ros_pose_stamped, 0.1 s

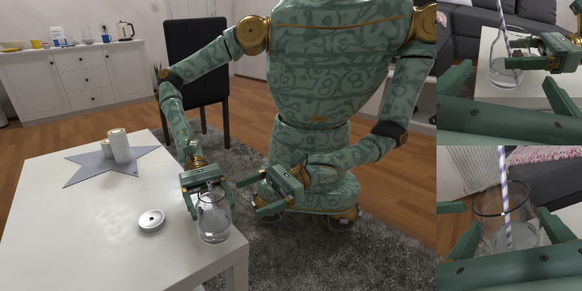R 632 -296 544, 81 52 -27, 54 -84 -1, 86. L 584 -212 549, 51 -85 -14, -86 -51 0, 110. Camera 1059 -163 944, -86 -22 -46, -21 97 -6
right_pose: {position: {x: 0.6322, y: -0.2959, z: 0.5436}, orientation: {x: -0.765, y: -0.219, z: -0.579, w: 0.174}}
right_gripper: {position: 0.0855}
left_pose: {position: {x: 0.5843, y: -0.2121, z: 0.5491}, orientation: {x: 0.657, y: -0.373, z: 0.570, w: 0.324}}
left_gripper: {position: 0.1097}

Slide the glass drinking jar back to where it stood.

right_pose: {position: {x: 0.6462, y: -0.3121, z: 0.5489}, orientation: {x: -0.764, y: -0.220, z: -0.582, w: 0.174}}
right_gripper: {position: 0.0751}
left_pose: {position: {x: 0.5843, y: -0.2119, z: 0.5496}, orientation: {x: 0.657, y: -0.372, z: 0.570, w: 0.325}}
left_gripper: {position: 0.1100}
